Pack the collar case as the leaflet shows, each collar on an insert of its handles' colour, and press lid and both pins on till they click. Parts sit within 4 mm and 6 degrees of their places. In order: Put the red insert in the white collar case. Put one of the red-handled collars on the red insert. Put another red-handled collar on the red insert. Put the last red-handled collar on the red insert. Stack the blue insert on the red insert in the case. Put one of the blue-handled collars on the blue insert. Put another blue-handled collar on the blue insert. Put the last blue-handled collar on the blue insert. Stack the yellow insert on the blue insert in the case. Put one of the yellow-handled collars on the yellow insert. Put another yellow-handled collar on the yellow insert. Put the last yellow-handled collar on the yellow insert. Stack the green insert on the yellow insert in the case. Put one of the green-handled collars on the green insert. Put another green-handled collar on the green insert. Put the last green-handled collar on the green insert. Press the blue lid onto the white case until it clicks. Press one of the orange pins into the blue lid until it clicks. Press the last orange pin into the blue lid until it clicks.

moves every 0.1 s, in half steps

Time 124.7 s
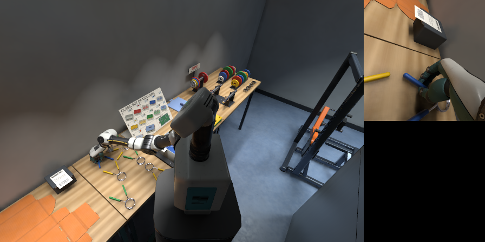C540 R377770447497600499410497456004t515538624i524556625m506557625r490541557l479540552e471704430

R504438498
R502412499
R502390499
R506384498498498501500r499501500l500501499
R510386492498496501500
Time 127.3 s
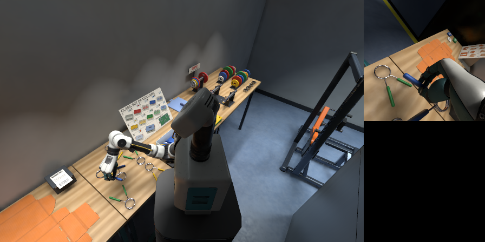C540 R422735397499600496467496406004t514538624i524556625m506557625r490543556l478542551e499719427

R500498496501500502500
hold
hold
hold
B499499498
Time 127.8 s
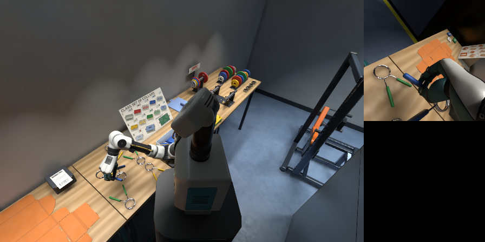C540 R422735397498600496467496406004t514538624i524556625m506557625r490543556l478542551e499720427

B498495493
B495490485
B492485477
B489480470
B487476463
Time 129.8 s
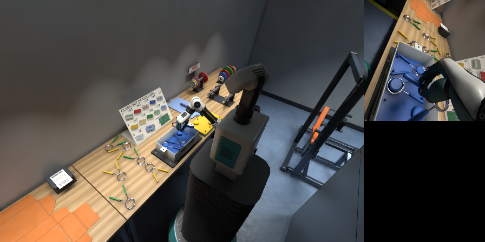C540 R518735498496600498416496445004t514538624i524556625m506557625r490543556l478542551e595720474

B494488482
R497498498 B497494490
hold
Rt502519493
hold
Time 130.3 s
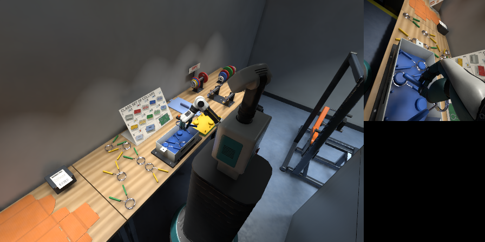C540 R522735501496600498415496447004t514538624i524556625m506557625r490543556l478542551e601720475

hold
hold
hold
hold
hold
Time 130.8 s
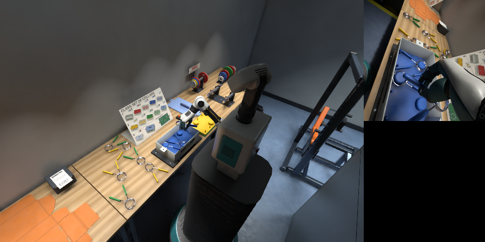C540 R522735501496600498415496447004t514538624i524556625m506557625r490543556l478542551e602720475

R501508498501502498500
R503524499501504498500
R504550497501506498500
R504568497
R501574498
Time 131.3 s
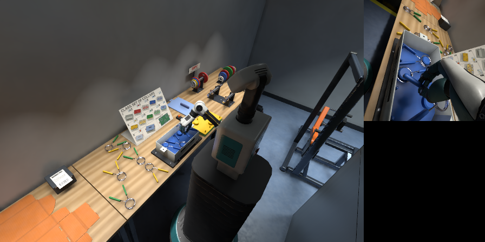C540 R523745501497600498413497450004t514538624i524556625m506557625r490543556l478542551e602722471

R501570498
R499554497
R499540497
R499530497
R501528498
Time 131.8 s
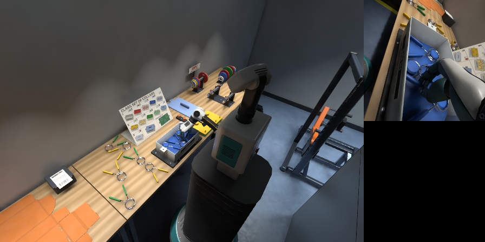C540 R523760501497600498413497450004t514538624i523556625m506557625r490543556l478542551e602724465

R499522497
R499514497
hold
hold
hold
hold
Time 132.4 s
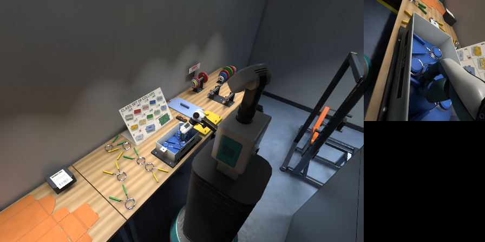C540 R523763501497600498413497450004t514538624i524556625m506557625r490543556l478542551e602724464

hold
R500498500
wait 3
R498496499500502500500t501510497i499496499m500495498
Rt499500500i500499500m500499500
Rt500498500i500502500m500502500
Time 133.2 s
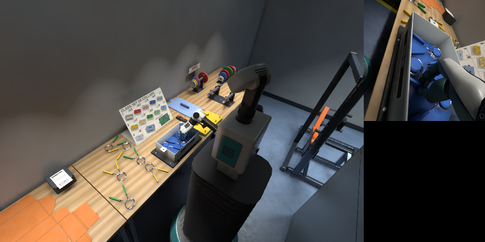C540 R523763501497600499413497451006t514536625i524557625m506557625r490543556l478542551e602724464

Rt500496500i500504500m500504500
Rt501494500i500507500m500507500r500499502l500499501
Ri500505500r500499504l501498505
R499490497m500503500l500499504
R499476497r500499506l501498504
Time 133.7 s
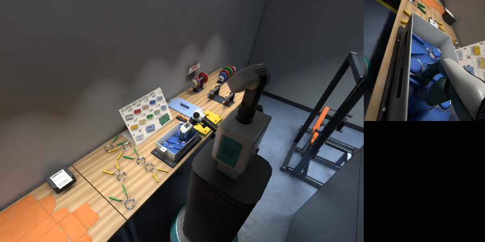C540 R523762501497600499413497451019t515530625i524563625m506564625r490542560l478540555e602724464

R500452500l501499504
R500428500r500499504l501499504
R499406497
R499394497r500500502
R499410497
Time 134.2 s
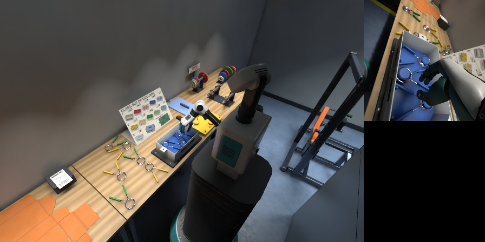C540 R523741501497600499413497451019t515530625i524563625m506564625r490541565l479539559e603721471

R498434499r500500501
R499466497
hold
hold
hold
hold
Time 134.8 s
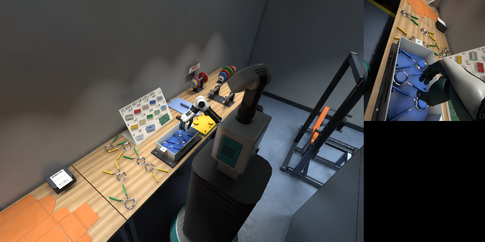C540 R523735501497600498413497451019t515530625i524563625m506564625r490541566l479539559e603720475

R515498515499498502500t500494500i500506500m500506500
R536498535t500482500i500518500m500518500
R562500558500496500500t500482500i500518500m500518500
R577500573500494500500
R585498582500494500500
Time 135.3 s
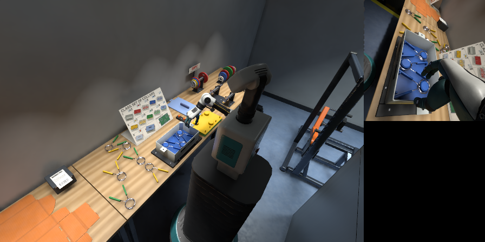C540 R534736512497600498415496448054t515512625i524581625m506582625r490541566l479539559e621707490

R589498584499494502500
R591498585500494500500
R590496587500494500500
R591496588500492500500
R591498588500492500500
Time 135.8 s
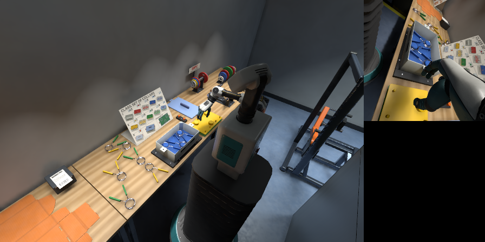C540 R558736535496600498418496443057t515511625i524582625m506583625r490541566l479539559e639676504

R591500588500494500500
R589502584500494500500
R571520566501494498500
R548546542
R522574519499498497500
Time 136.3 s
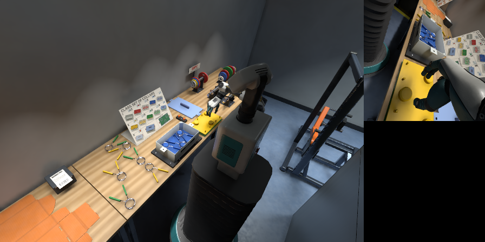C540 R579742555496600498421495439057t515511625i524582625m506583625r490541566l479539559e636677506

R505590503
R497582494
R497560494
R497530496
hold
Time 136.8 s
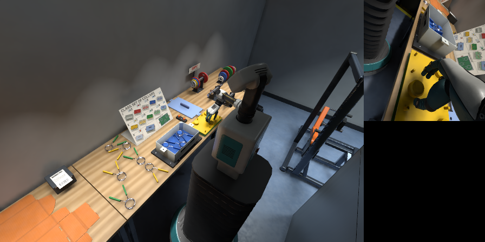C540 R579758555497600497421496439057t515511625i524582625m506583625r490541566l479539559e626690503

hold
hold
hold
R501502498
R501508498
R499518497
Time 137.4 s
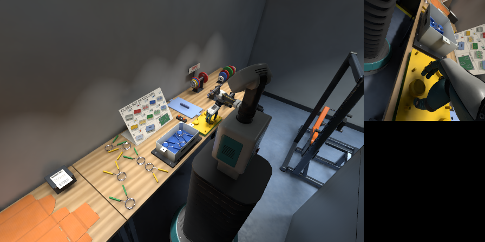C540 R579760555497600497421496439057t515511625i524582625m506583625r490541566l479539559e626691503

R499524497503500499500
R497520496
R499512497
R499504497
hold
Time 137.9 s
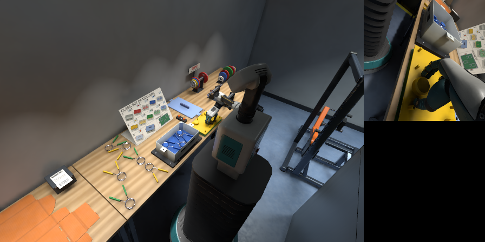C540 R579764555497600498421497439057t515511625i524582625m506583625r490541566l479539559e623694502

hold
Rt500507500i500494500m500494500
Rt500513500i500488500m500488500
Rt500513500i500488500m500488500
R499498497t500511500i500489500m500488500
Rt501505498i500497499m500499499
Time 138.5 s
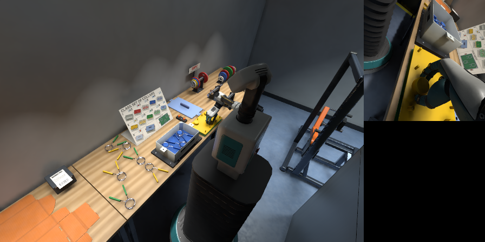C540 R579764555497600498421497439038t515519625i524573626m507571626r490541566l479539559e623694502

Rt502521494i499491497m499493496r500500498l500501498
Rt504536488i498485496m499487494r500500497l501500497
Rt504538486i498482495m499484494l501501497
Rt504538486i497479495m500482494r500500497l501501497
Rr500500497
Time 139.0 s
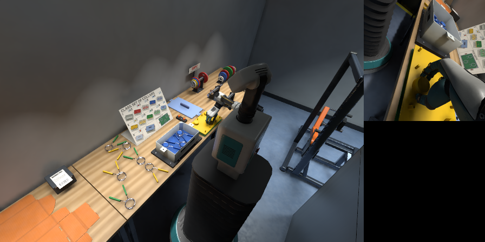C540 R579764555497600498421497439036t515522624i524574625m506572625r490541562l479540555e623694502

Ri497478494l500500498
Rr500501497l500500498
hold
Rr500501497l500501498
R499492497
R499486497
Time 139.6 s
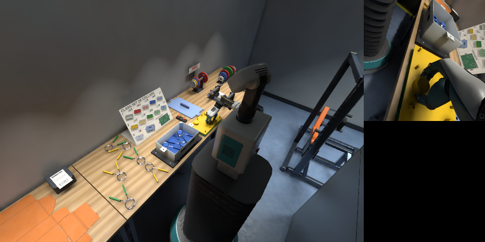C540 R579764555497600498421497439036t515522624i524573625m506572625r490542558l478541552e623694502

R499466497r500501498l500501499
R499442497
R501418498
R501402498
R499396497
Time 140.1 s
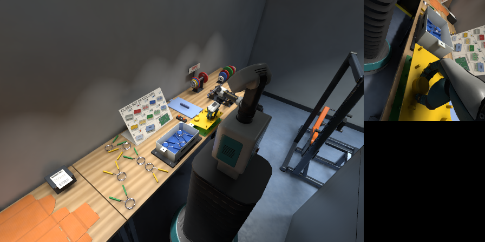C540 R579750555498600498421497439036t515522624i524573625m506572625r490542556l478542551e632684504

R497394496
R485406490
R460428481499504502500
R429454471499508502500
R403476461499510502500
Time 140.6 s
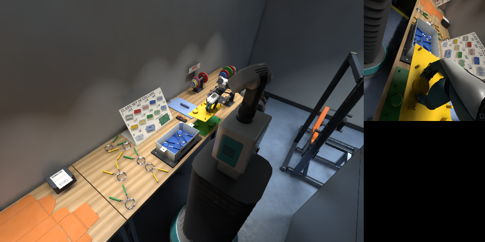C540 R572730552498600498419497441036t515522624i524573625m506572625r490542556l478542551e638671508

R387492453500512500500
R383496447500514500500
R390496439502516501500
R402494429501518503500
R426496415501520503500
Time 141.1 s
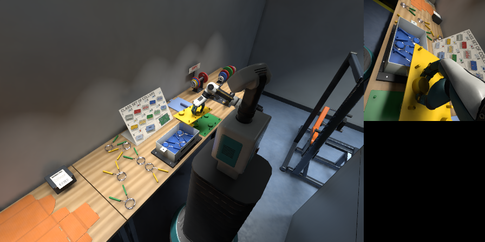C540 R544729538498600498412497452036t515522624i524573625m506572625r490542556l478542551e625691503

R455496401501524503500
R484496403502522501500
R506494421502518501500
R511496449499512502500
R505496478
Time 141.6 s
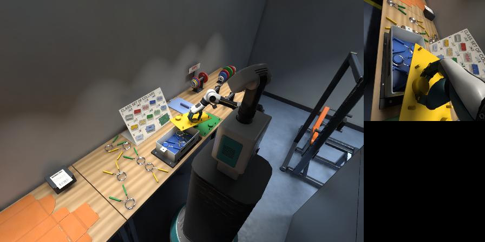C540 R539729518497600499406497467036t515522624i524573625m507572625r490542556l478542551e635691497

hold
R496496500
hold
B500500501
B496501509
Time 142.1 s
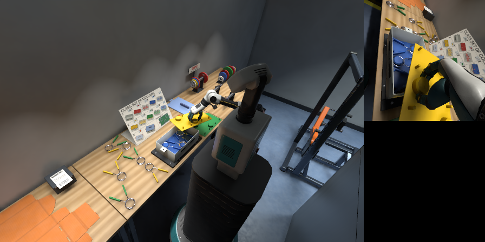C540 R539729517497600498405496468036t515522624i524573625m507572625r490542556l478542551e636690498

B489502525
B481502542
B476503554
B472504562
B471504565
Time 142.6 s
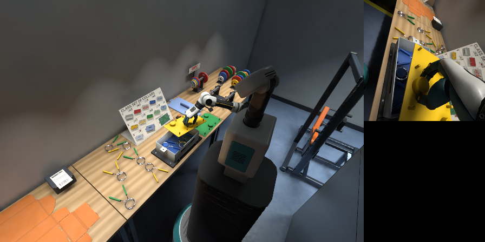C540 R529729503497600498412496453036t515522624i524573625m507572625r490542556l478542551e628689500

R500496497502500501500 B473503561
R497498500 B477503552
B483502539
Rt505538486m499481492r500501500 B491501522
hold
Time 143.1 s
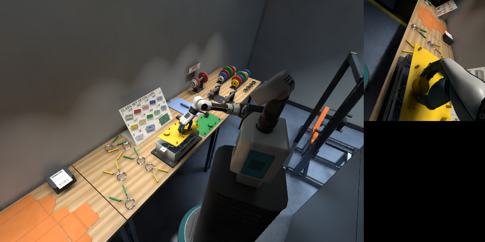C540 R521729487497600498421496439036t515522624i524573625m507572625r490542556l478542551e618690500

hold
hold
hold
hold
R502506496
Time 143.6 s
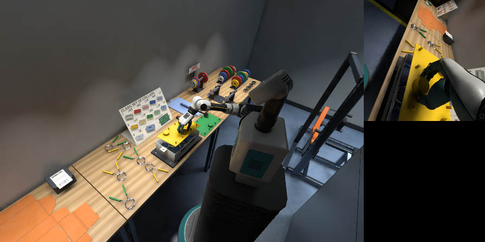C540 R520729487497600497421496439036t515522624i524573625m506571625r490543556l478542551e618690500

R499518496500500503500
R496532496
R494538497499498501500
R496534496499498501500
R497526497
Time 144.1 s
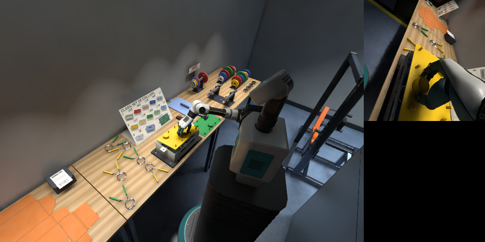C540 R520737487496600496422494438036t515522624i524573625m506571625r490543556l478542551e617698495

R499516499
R500510503
R498508504
R497512503
R497518500
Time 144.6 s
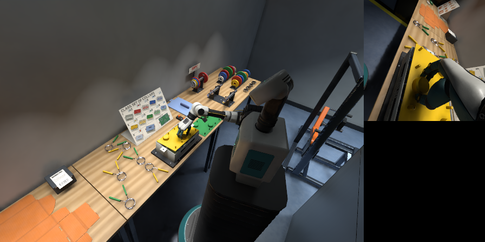C540 R520742488496600496422494438036t515522624i524573625m506571625r490543556l478542551e617701492

R499524499
R500532497
R500538497
R499536496
R499530496503500500500
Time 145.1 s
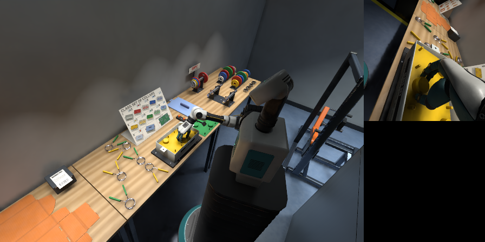C540 R519751488496600496422494438036t515522624i524573625m506571625r490543556l478542551e615707486

R502524496
R502520496504500499500
R502514496
R499508496
R500504497
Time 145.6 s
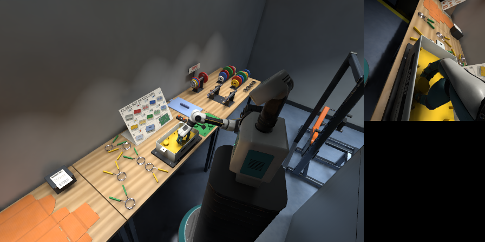C540 R520756487497600498422496438036t515521624i524573625m506571625r490543556l478542551e614711482

hold
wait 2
Rt501520495i499489498m500491497
Rt500499500i500499500m500499500
Rt500498500i500502500m500502500
Rt500496500i500504500m500504500
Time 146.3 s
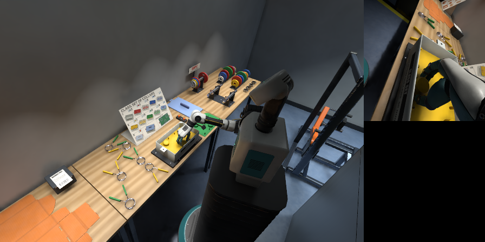C540 R520757487497600498421496438040t515518624i524575625m506573625r490543556l478542551e614711481

Rt500491500i500510500m500510500r500499502l500499501
Rr500500504l501497503
Rt500495500i500503500m500505500r500499504l501498505
Rt500500499r500497504l500499503
R499496499t500502500r500497504l500500502
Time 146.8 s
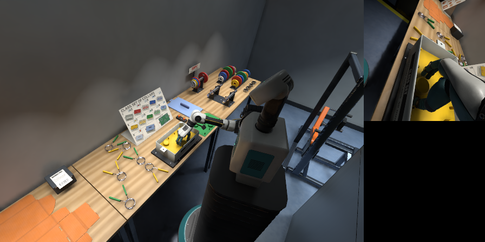C540 R520757487497600498422496438055t515512624i524582625m506582625r490541561l478539555e614711481

R499490499499500499500r500499504l500500502
R499474499r500501503
R497454500r500500502
R497434500501502499500r500500502l500500502
R499418499
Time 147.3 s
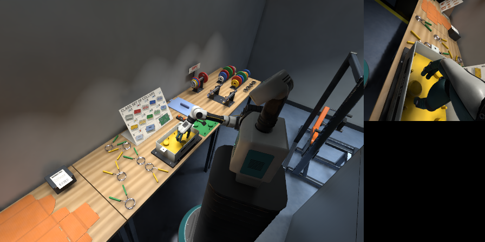C540 R520749487497600498421497439054t515513624i524581625m506582625r490540565l478539558e615707486

R499420499
R499434499l501500501
R497458497
hold
hold
